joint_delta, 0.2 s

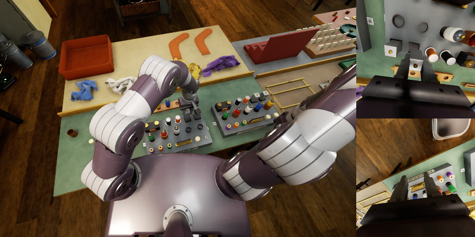R joints 51 12 34 106 0 28 -52, 269 -451 231, 1 -1 -100, -1 100 -1, 41. L joints -33 39 31 76 -1 34 50, 429 -52 146, 0 1 -100, -28 96 1, 30. Torso joints 809. Base. Head 0 62. Camera 6 -2 866, 47 0 -88, 0 -100 0

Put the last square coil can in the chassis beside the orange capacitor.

R501500500500500500499500 L493519501487503491503490 B500500500 E500500
